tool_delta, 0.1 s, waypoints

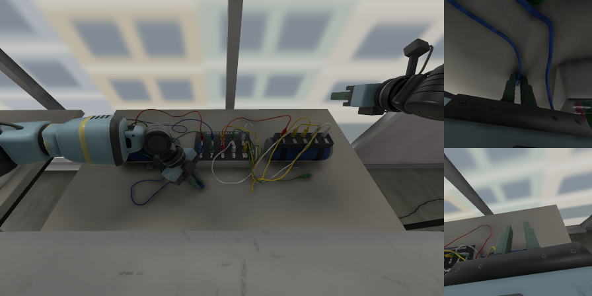R 350 262 379, -7 58 81, 100 0 8, 25. L -83 489 203, 44 86 -25, 49 0 87, 12. Base. Head 0 54. Camera 1304, 0 81 59, 100 0 0

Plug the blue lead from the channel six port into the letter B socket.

R500500500 L502501505499500500488 B500500500 E500497
